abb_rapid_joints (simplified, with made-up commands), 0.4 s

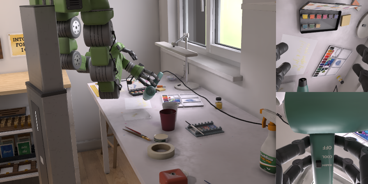R joints -55 10 23 81 68 137 73, 499 30 153, 63 -54 -56, 27 82 -50, 29, tips 18 -22 146, 18 23 146, -18 23 146, -18 -22 146. L joints 37 -3 62 70 149 151 -89, 517 381 208, 43 -27 -86, 89 -3 45, 109, tips 19 63 147, 18 -62 147, -18 -63 146, -18 63 147. Torso joints 652. Base. Camera -527 -1574 649, 48 84 -27, 86 -51 -5
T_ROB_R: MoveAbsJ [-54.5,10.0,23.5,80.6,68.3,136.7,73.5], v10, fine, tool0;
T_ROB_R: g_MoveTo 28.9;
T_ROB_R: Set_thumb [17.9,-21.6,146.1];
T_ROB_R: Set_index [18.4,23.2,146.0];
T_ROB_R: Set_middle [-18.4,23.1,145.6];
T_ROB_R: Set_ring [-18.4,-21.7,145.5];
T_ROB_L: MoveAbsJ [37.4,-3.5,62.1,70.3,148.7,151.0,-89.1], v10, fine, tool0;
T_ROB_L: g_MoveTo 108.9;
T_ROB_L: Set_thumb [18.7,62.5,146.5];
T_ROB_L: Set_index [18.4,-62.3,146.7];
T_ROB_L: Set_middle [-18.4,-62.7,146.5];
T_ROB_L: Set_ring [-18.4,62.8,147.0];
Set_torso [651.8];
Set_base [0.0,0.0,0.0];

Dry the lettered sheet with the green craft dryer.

T_ROB_R: MoveAbsJ [-54.2,6.2,25.1,84.2,67.4,137.6,71.4], v50, fine, tool0;
T_ROB_R: g_MoveTo 14.2;
T_ROB_R: Set_thumb [17.8,10.4,130.2];
T_ROB_R: Set_index [19.4,-23.8,117.9];
T_ROB_R: Set_middle [-17.4,-23.9,116.5];
T_ROB_R: Set_ring [-17.4,23.3,116.5];
T_ROB_L: g_MoveTo 109.0;
T_ROB_L: Set_thumb [18.6,62.7,146.5];
T_ROB_L: Set_index [18.4,-62.7,146.7];
T_ROB_L: Set_middle [-18.4,-62.6,146.2];
T_ROB_L: Set_ring [-18.4,63.1,146.9];
Set_base [-0.2,-0.2,0.0];
